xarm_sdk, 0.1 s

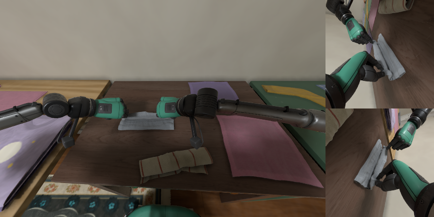R 511 -11 834, 59 -2 -81, 2 100 0, 0, tips 15 37 125, 16 53 126, 6 45 63, -10 43 56, -22 41 51. L 502 178 836, 59 0 -81, -3 100 -2, 0, tips 16 -38 125, 19 -54 127, 6 -45 63, -10 -43 56, -22 -42 51. Base. Head 3 32. Camera 204 -19 1194, 69 6 -73, 5 -100 -3
right.set_servo_cartesian([511.1, -10.6, 834.4, -179.9, 36.2, 178.7])
right.set_gripper_position(0)
right.move_thumb(15.1, 36.7, 124.9)
right.move_index(16.3, 53.0, 126.0)
right.move_middle(6.4, 45.2, 62.7)
right.move_ring(-9.7, 42.7, 55.9)
right.move_little(-21.9, 41.4, 50.8)
left.set_servo_cartesian([502.4, 178.1, 836.0, -178.3, 36.2, -177.3])
left.set_gripper_position(0)
left.move_thumb(16.3, -38.0, 125.3)
left.move_index(19.5, -53.9, 126.5)
left.move_middle(6.4, -44.9, 62.5)
left.move_ring(-9.6, -42.9, 55.9)
left.move_little(-21.9, -41.8, 51.0)
base.move(0.0, 0.0, 0.0)
head.move(3.0, 31.9)

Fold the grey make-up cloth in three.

right.set_servo_cartesian([508.5, -10.5, 832.5, -179.5, 37.3, 179.2])
right.move_thumb(16.2, 50.6, 120.4)
right.move_index(18.5, 38.2, 120.5)
right.move_middle(6.5, 44.8, 62.9)
right.move_ring(-9.7, 42.3, 56.2)
right.move_little(-21.5, 41.3, 50.9)
left.set_servo_cartesian([499.9, 179.4, 833.0, -178.6, 37.5, -177.7])
left.move_thumb(16.1, -52.7, 119.8)
left.move_index(19.2, -36.0, 119.6)
left.move_middle(6.4, -44.7, 63.1)
left.move_ring(-9.7, -43.1, 55.8)
left.move_little(-21.5, -41.8, 51.0)
base.move(-0.1, 0.0, 0.0)
